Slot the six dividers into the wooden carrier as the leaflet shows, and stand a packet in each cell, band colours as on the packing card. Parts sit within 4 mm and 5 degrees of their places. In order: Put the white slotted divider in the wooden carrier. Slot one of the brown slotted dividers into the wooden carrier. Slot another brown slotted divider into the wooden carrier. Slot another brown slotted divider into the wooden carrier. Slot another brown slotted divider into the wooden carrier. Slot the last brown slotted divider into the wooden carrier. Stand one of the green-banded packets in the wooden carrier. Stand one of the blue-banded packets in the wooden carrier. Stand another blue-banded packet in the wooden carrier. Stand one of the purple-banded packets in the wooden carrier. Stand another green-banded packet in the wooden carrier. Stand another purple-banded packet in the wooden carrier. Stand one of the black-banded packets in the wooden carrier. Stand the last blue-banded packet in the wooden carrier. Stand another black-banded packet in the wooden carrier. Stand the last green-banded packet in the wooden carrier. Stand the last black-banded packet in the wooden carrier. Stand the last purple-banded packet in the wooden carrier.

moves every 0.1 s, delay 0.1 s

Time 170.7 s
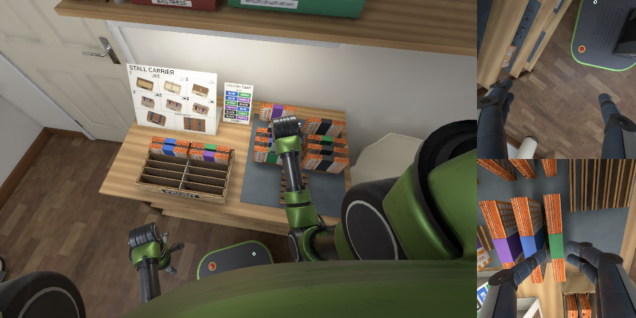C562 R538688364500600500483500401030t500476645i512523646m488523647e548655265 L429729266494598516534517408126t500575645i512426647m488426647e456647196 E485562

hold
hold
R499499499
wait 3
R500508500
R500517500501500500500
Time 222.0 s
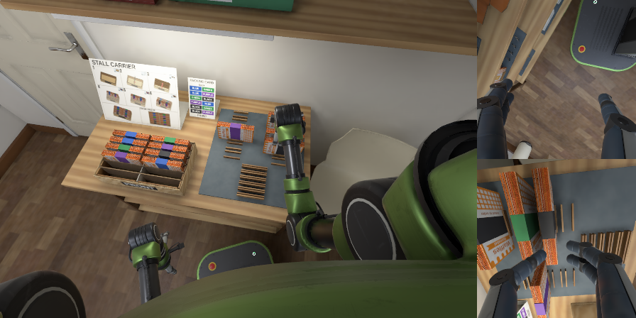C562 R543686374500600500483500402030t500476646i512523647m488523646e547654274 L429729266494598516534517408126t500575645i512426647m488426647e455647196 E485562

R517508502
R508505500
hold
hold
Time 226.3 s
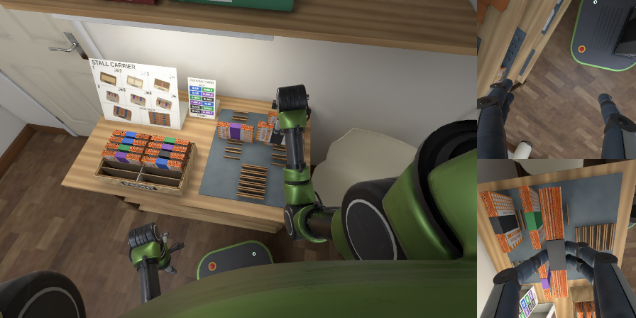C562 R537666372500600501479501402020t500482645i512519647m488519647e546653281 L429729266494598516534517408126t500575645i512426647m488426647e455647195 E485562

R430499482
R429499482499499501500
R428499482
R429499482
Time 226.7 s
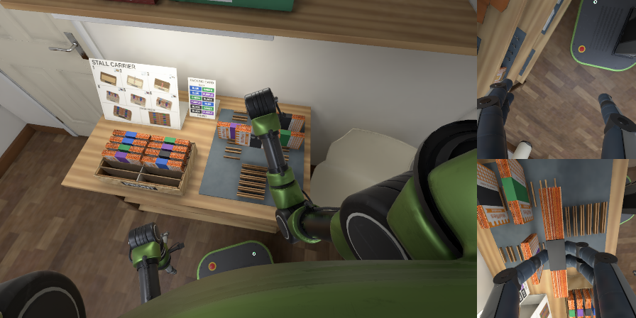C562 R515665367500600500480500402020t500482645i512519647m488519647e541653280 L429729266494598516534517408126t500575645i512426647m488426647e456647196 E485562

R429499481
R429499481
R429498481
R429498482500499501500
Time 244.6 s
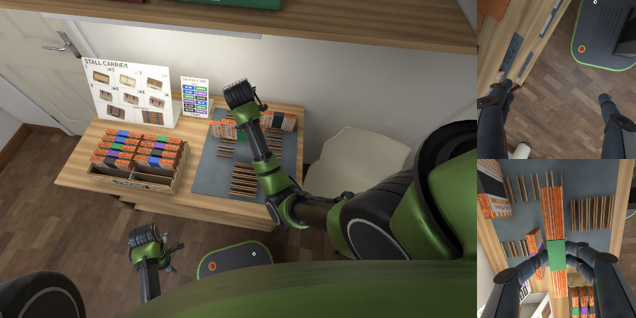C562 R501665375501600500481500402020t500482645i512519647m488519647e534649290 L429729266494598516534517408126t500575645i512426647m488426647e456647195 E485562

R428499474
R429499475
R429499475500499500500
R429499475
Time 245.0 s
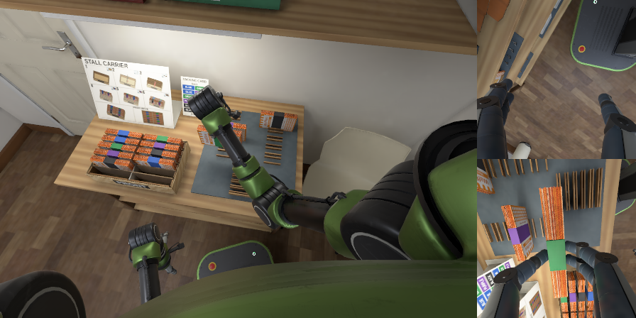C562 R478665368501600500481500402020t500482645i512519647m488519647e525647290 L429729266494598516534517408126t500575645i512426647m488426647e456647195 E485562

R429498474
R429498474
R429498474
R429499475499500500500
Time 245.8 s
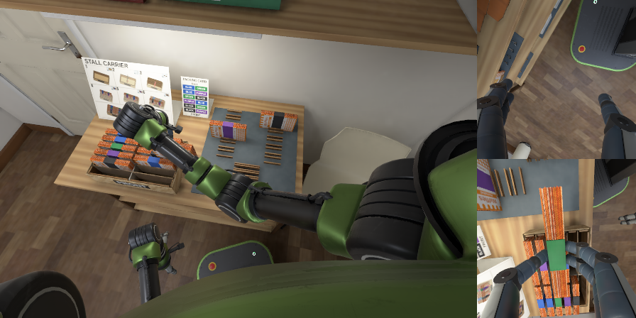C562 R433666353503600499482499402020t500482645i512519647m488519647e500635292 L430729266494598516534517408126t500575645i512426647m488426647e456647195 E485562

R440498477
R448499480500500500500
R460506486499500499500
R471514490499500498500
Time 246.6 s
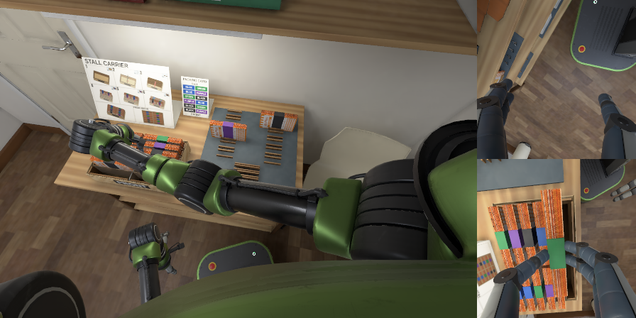C562 R407672345507600498483499402020t500482645i512519647m488519647e479615292 L430729266494598516534517408126t500575645i512426647m488426647e456647195 E485562

hold
R501500499
hold
hold
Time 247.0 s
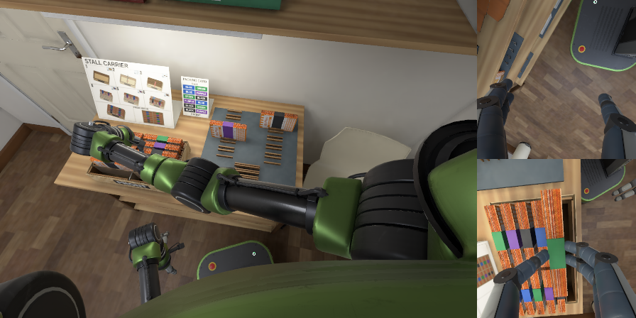C562 R407674345508600498482499402020t500482645i512519647m488519647e478613292 L430729266494598516534517408126t500575645i512426647m488426647e456647195 E485562

R502501501499499498500
R503504503498499497500
R503508503
R502510501
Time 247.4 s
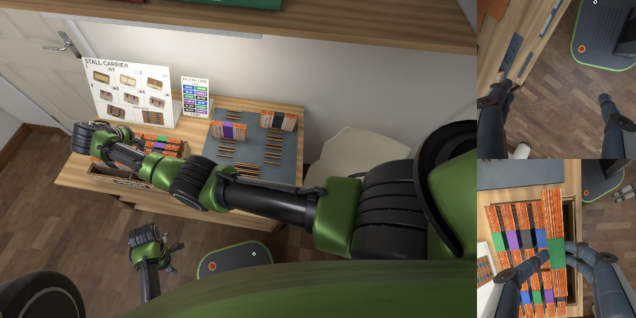C562 R407675345510599497483498401020t500482645i512519647m488519647e477611293 L430729266494598516534517408126t500575645i512426647m488426647e456647195 E485562

R499511500
R498509500
R498510499
R500510499500500501500
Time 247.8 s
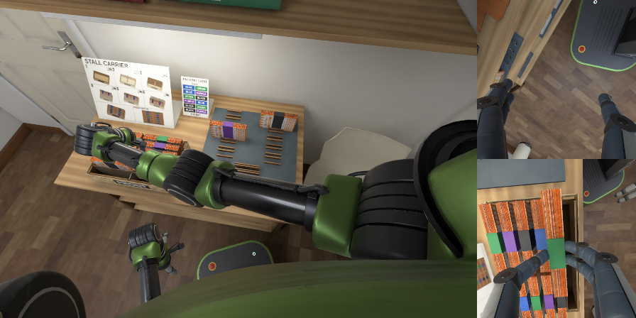C562 R406679346510599496483498401020t500482645i512519647m488519647e475607294 L430729266494598516534517408126t500575645i512426647m488426647e456647195 E485562

R504514498501500504500t500510497i500490496m500490496
R507517497502500506500
R509522495504500506500
R508524494505500505500
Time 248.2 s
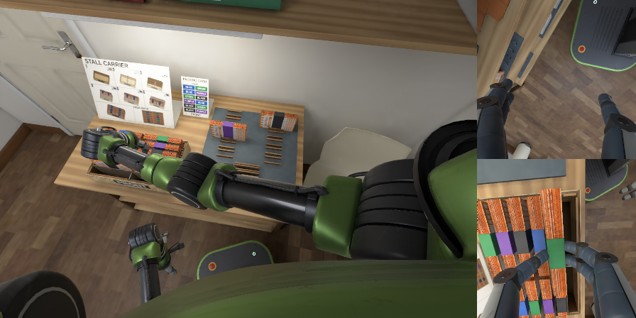C562 R407684345507600497483498401020t500481646i512518646m488518646e476609294 L430730266494598516534517408126t500575645i512426647m488426647e456647195 E485562

R505525494505500503500
R503524495504500501500
R502522497
R501518498
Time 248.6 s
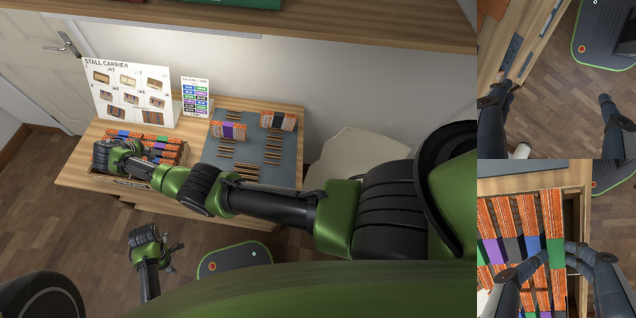C562 R408692344504600502483503401020t500481646i512518646m488518646e480616291 L430729266494598516534517408126t500575645i512426647m488426647e456647196 E485562

R501512499
hold
hold
hold
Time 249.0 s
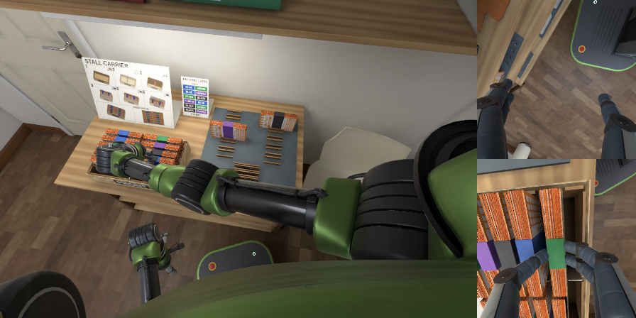C562 R408696344504600503483503401020t500481646i512518646m488518646e478613292 L430729266494598516534517408126t500575645i512426647m488426647e456647196 E485562

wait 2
Rt500506498i500496499m500496499
R502500499t500501500i500500501m500500501
R502499499t500498500i500501500m500501500
R502498499t500497500i500503500m500503500
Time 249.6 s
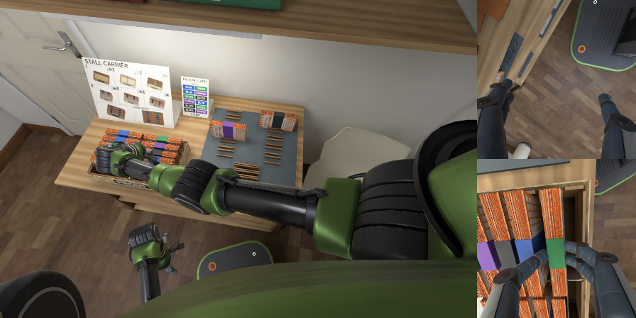C562 R408696344504600503483503401022t500480646i512519647m488519647e477613292 L430730266494598516534517408126t500575645i512426647m488426647e456647196 E485562

R502493499t500496499i500504499m500504499
R502486499t500497500
R505476501i500501500m500501500
R511469504
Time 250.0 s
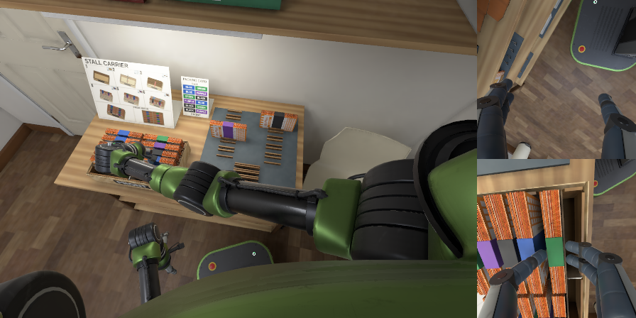C562 R408693344504600503483503401029t500476646i512522646m488522646e479615291 L430729266494598516534517408126t500575645i512426647m488426647e456647195 E485562

R525473511
R539481518i500501500m500501500
R552491525i500501500
R561496529
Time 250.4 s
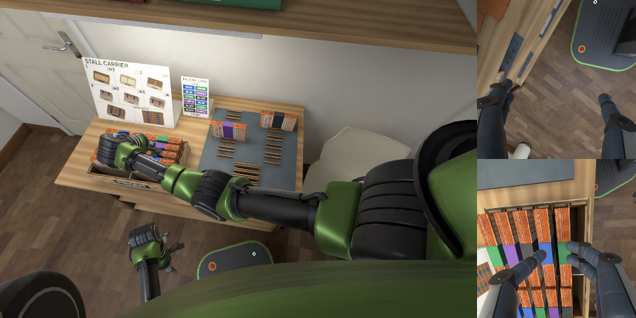C562 R415686348504600503483503401029t500476646i512522646m488522646e486624291 L430729266494598516534517408126t500575645i512426647m488426647e456647196 E485562

R566498532499500501500
R569499533
R570499533
R570499533
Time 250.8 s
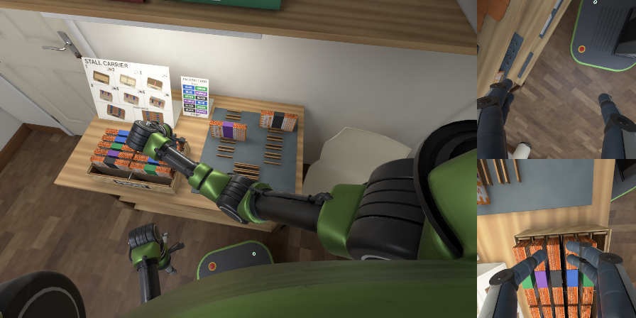C562 R436685358503600502483502401030t500476646i512523646m488523646e501635291 L430729266494598516534517408126t500575645i512426647m488426647e456647195 E485562

R570499533
R570499534
R570500534500500500500
R570500534
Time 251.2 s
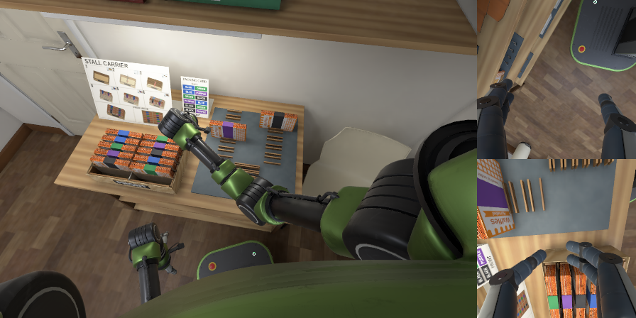C562 R458685369502600502483502401030t500476646i512523646m488523646e514642292 L429729266494598516534517408126t500575645i512426647m488426647e456647196 E485562

R569500534
R569499534
R569499534500500501500
R570499534
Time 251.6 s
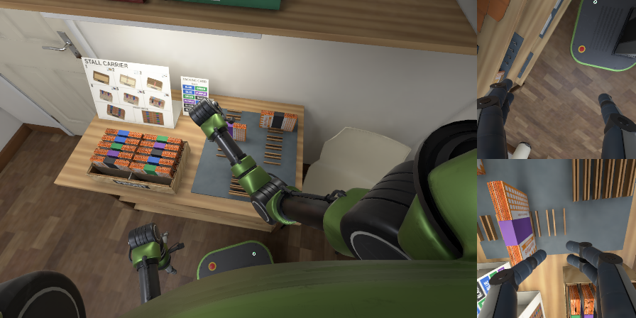C562 R479685380502600501483501401030t500476646i512523646m488523646e524646293 L429729266494598516534517408126t500575645i512426647m488426647e456647195 E485562

R570499533
R569499533
R569499534
R569499534500500500500
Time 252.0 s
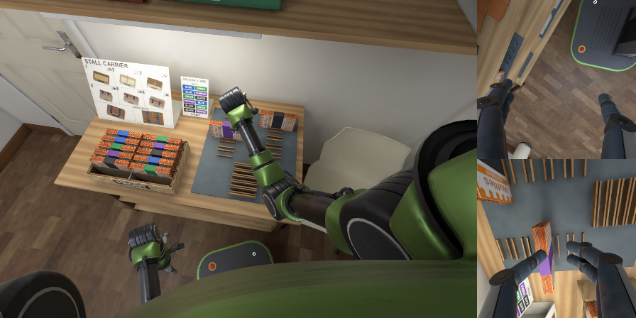C562 R501685390501600501483501401030t500476646i512523646m488523646e532647295 L429729266494598516534517408126t500575645i512426647m488426647e456647195 E485562

R569499534
R569499534
R569500533500500500500
R567499533
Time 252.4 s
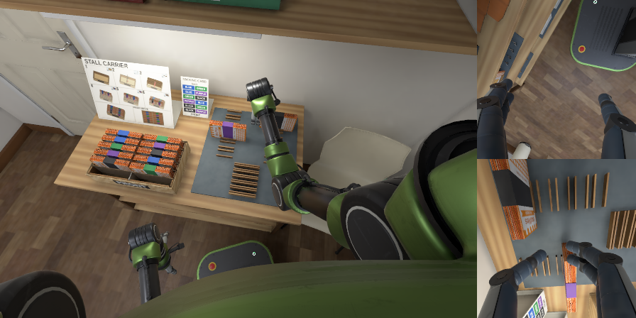C562 R523685401501600500483500401030t500476646i512523646m488523646e538645300 L429729266494598516534517408126t500575645i512426647m488426647e456647195 E485562

R563500530
R557501527
R544506520500501501500
R531509514
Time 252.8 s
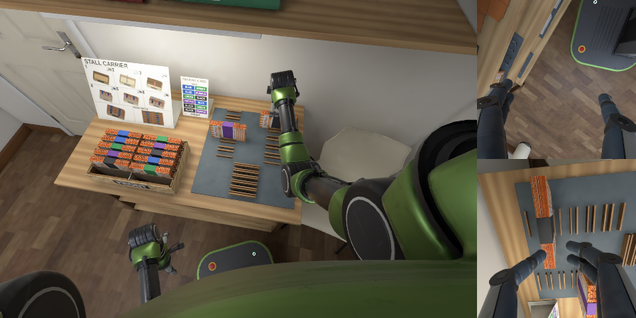C562 R543686411500600500483500401030t500476646i512523646m488523646e545642307 L429729266494598516534517408126t500575645i512426647m488426647e456647195 E485562

R517509507
hold
hold
hold
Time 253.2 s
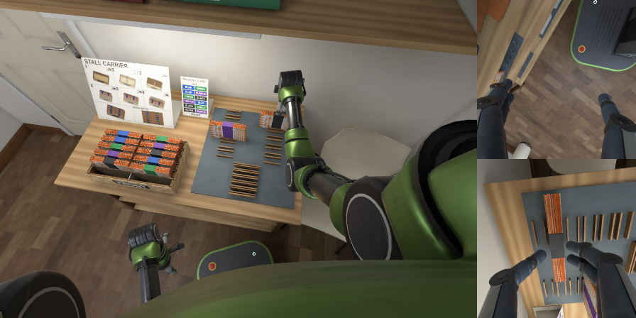C562 R549688414499600500483500401030t500476646i512523646m488523646e548640310 L429729266494598516534517408126t500575645i512426647m488426647e455647195 E485562

hold
R500508499
R500516499501500499500
R500522499
R500521499
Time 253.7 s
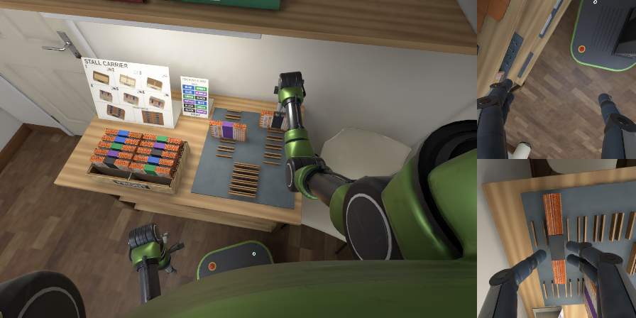C562 R549691414500600500483500402030t500476646i512523646m488523646e548640310 L429729266494598516534517408126t500575645i512426647m488426647e456647195 E485562

R500515499
R500508498500500500500
hold
hold
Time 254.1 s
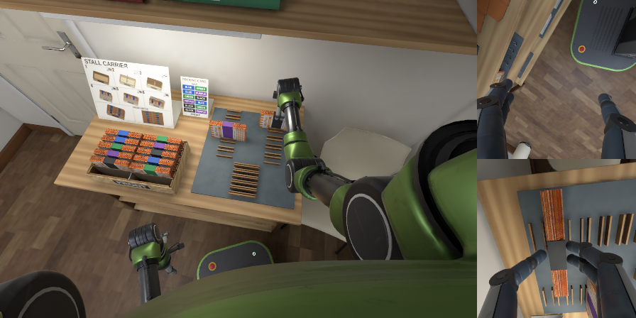C562 R549696414500600500483500401030t500476646i512523646m488523646e548641310 L429729266494598516534517408126t500575645i512426647m488426647e456647195 E485562

hold
hold
Rt500506499i500496500m500496500
hold
Rt500506499i500496500
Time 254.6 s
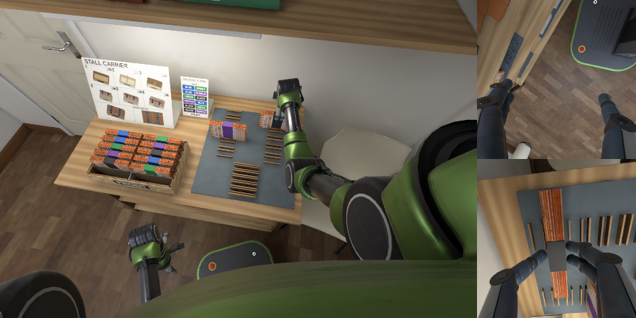C562 R549697414500600500483500402026t500478646i512521646m488522646e548641310 L429729266494598516534517408126t500575645i512426647m488426647e456647195 E485562

Rt500505500i500496500m500496500
Rt500502500i500499500m500499500
Rt500505498i500496499m500496499
Rt500509496i500493497m500493497
Rt500510496i500492497m500492497
R500494499t500510496i500491497m500492497
R500486499m500492498
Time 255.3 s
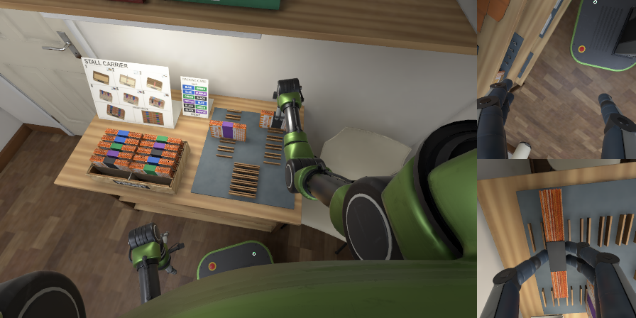C562 R549697414500600500483500402020t500482645i512519646m488519646e548641310 L429729266494598516534517408126t500575645i512426647m488426647e456647195 E485562

R500476498501500500500
R499467497503500500500
R498457493506501499500
R497447488510502498500
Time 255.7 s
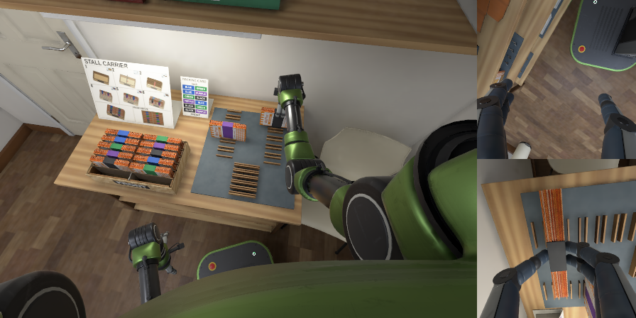C562 R549690413500600502483502402020t500482645i512519646m488519646e548641309 L429729266494598516534517408126t500575645i512426647m488426647e456647195 E485562

R494442483513502497500
R489442479514502497500
R479451476512502498500
R467465472
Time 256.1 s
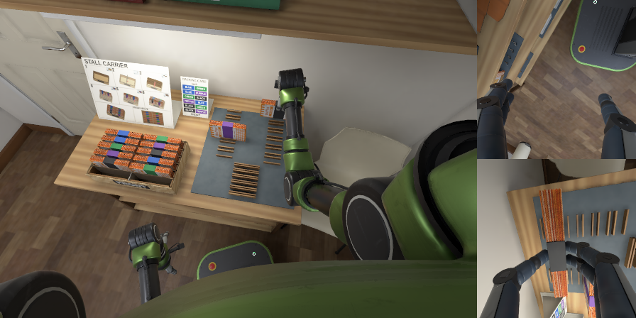C562 R547672409503599516481516403020t500482645i512519646m488519646e546645302 L429729266494598516534517408126t500575645i512426647m488426647e456647195 E485562

R454480470
R445490468499500500500
R439496466
R436498465497499501500
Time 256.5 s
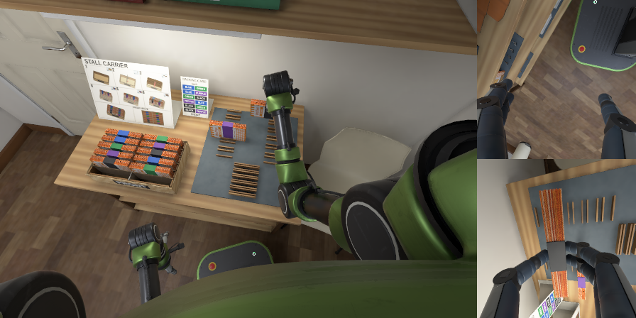C562 R532665400504598520480520404020t500482645i512519646m488519646e543648295 L429729266494598516534517408126t500575645i512426647m488426647e456647195 E485562

R435499463497499501500
R435498463496499502500
R435498463
R434499464497500501500
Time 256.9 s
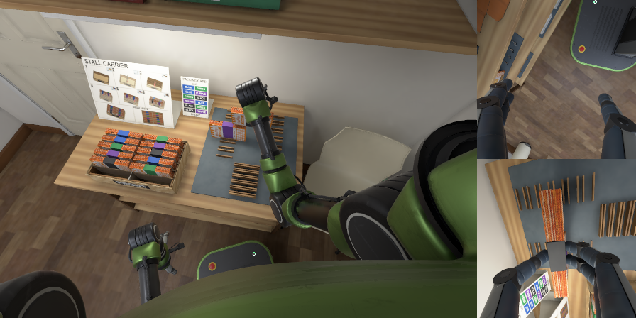C562 R512665389503599516481517403020t500482645i512519646m488519646e537649291 L429729266494598516534517408126t500575645i512426647m488426647e456647195 E485562

R434499464497500501500
R434499464496500501500
R434498464
R435499464497499501500
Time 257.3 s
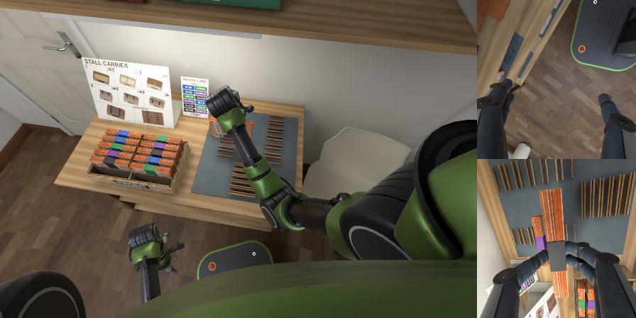C562 R493665379502599514481514403020t500482645i512519646m488519646e530649289 L429729266494598516534517408126t500575645i512426647m488426647e456647195 E485562

R435499464497499502500
R435499464496499502500
R435498463
R435498463497500501500
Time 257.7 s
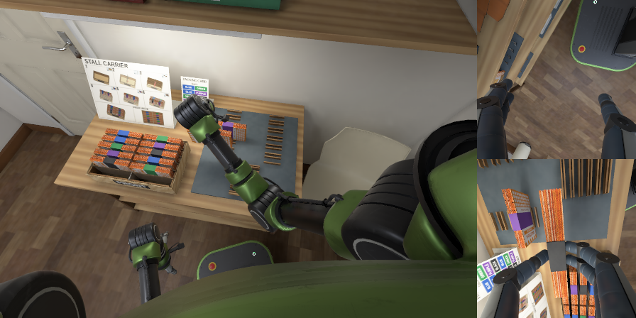C562 R469665367501600510481510402020t500482645i512519646m488519646e522647288 L429729266494598516534517408126t500575645i512426647m488426647e456647195 E485562

R434499463497499501500
R435499464497499501500
R435499464496499502500
R435498464
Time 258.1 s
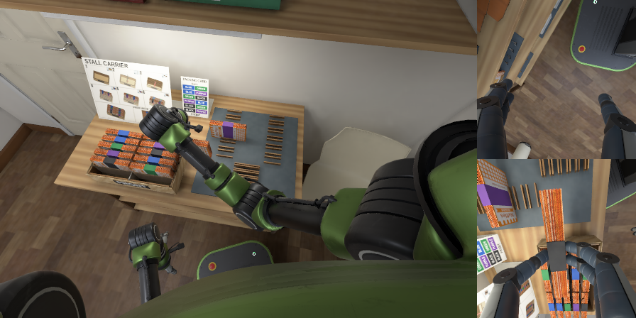C562 R448666356500600507482507402020t500482645i512519646m488519646e512643288 L429729266494598516534517408126t500575645i512426647m488426647e456647195 E485562

R435498464497500502500
R436498464497500501500
R440498466497500501500
R446498469497499501500
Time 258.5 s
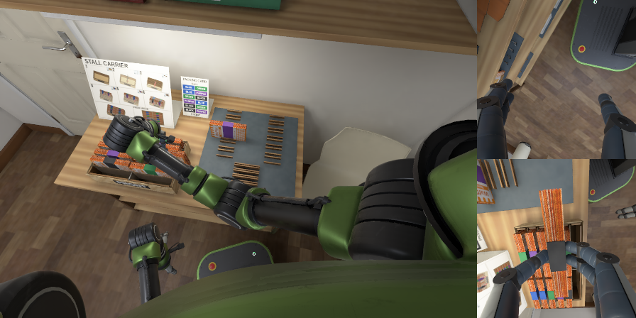C562 R427666345499600503482503402020t500482645i512519646m488519646e499636287 L429729266494598516534517408126t500575645i512426647m488426647e456647195 E485562

R454498473t500509498m500491497
R462498478498499502500
R473498483
R484498490
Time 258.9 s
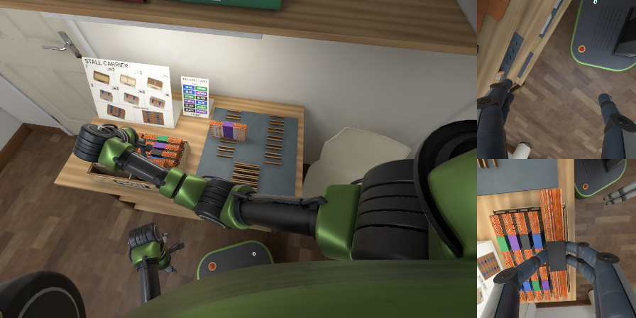C562 R412665337498600501483500402020t500482645i512519646m488519646e489628286 L430730266494598516534517408126t500575645i512426647m488426647e456647196 E485562

hold
hold
hold
hold
hold
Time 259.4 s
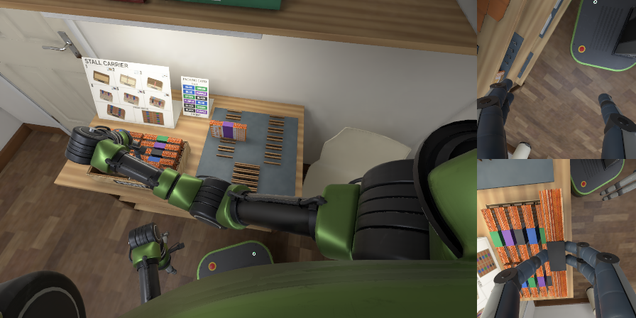C562 R409665335497600500483500401020t500482646i512519646m488519646e486625286 L430729266494598516534517408126t500575645i512426647m488426647e456647195 E485562

hold
R503499499
hold
hold
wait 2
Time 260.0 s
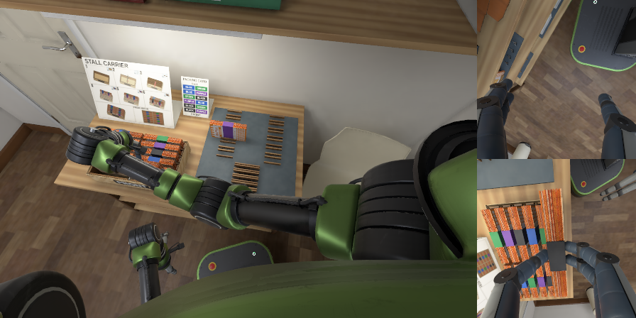C562 R409665335497600500483500401020t500482646i512519646m488519646e486626286 L430729266494598516534517408126t500575645i512426647m488426647e456647196 E485562

B501503500
B506512500
B512525500
B518537500
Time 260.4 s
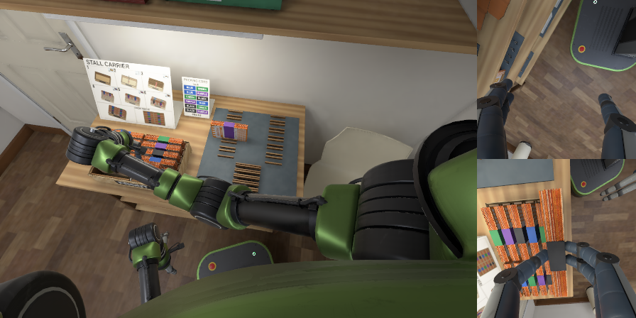C562 R408665336497600500483500401020t500482646i512519646m488519646e485626286 L428729266493598516534518408126t500575645i512426647m488426647e455647196 E485562

B522546500
B525552500
B525553500
B524549500
